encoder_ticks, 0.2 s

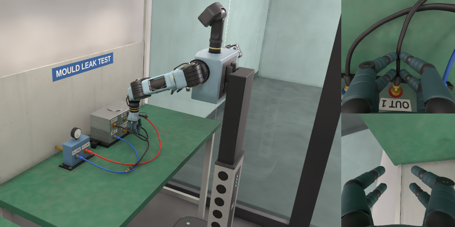R joints 90 91 -122 124 27 -49 -13, 454 -421 207, 60 -22 -77, 28 96 -5, 45, tips 19 -31 131, 19 31 131, -19 30 131, -19 -31 131. L joints 67 12 -104 64 79 -65 -29, 479 50 61, -4 0 -100, -8 100 0, 2, tips 19 10 133, 19 -9 132, -19 -11 132, -19 10 132. Torso joints 902. Base. Camera -482 1637 948, 39 -84 -38, -90 -44 7
3076,3089,665,3456,2352,1485,1901,45,19,-31,131,19,31,131,-19,30,131,-19,-31,131,2813,2185,868,2775,2946,1304,1723,2,19,10,133,19,-9,132,-19,-11,132,-19,10,132,902,0,0,2048

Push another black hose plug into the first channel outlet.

3076,3083,665,3450,2355,1486,1901,45,19,-31,131,19,31,131,-19,30,131,-19,-31,131,2815,2180,868,2760,2934,1315,1719,0,18,-29,104,19,39,86,-19,38,88,-19,-38,87,902,0,0,2048
